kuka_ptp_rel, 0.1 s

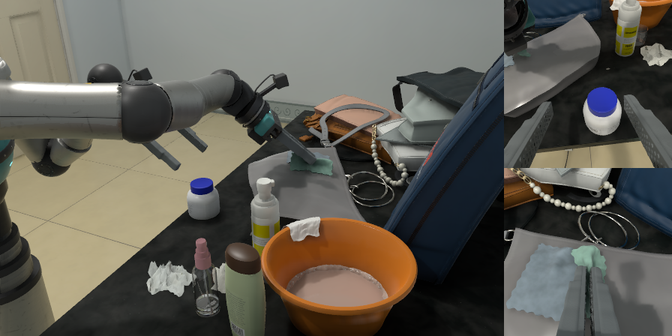R joints 84 15 -96 69 -140 68 82, 641 -62 76, 70 -17 -69, -23 -97 0, 4. L joints 16 12 -24 134 -149 85 -3, 399 -29 112, 57 -61 -56, -73 -68 0, 80. Torso joints 123. Camera 262 -933 522, 25 86 -44, 95 -30 -4

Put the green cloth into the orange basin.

R: PTP_REL {A1 0.76, A2 0.17, A3 0.47, A4 0.38, A5 0.66, A6 0.69, A7 -0.58}
R: GRIP(5.5)
